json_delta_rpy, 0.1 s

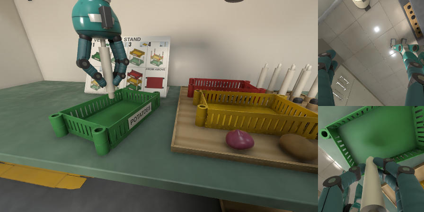R 474 -168 992, 0 -2 -100, 7 -100 2, 10, tips 0 -16 145, 12 12 147, -12 11 146. L 234 522 1116, 0 0 -100, 0 -100 0, 126, tips 0 75 145, 12 -74 147, -12 -74 147. Base. Head -42 24. Camera 176 -62 1052, 68 -61 -41, -67 -74 0

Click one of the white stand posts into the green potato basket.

{"right": {"position": {"x": 10.3, "y": 23.7, "z": -0.1}, "grip": 0.00}}
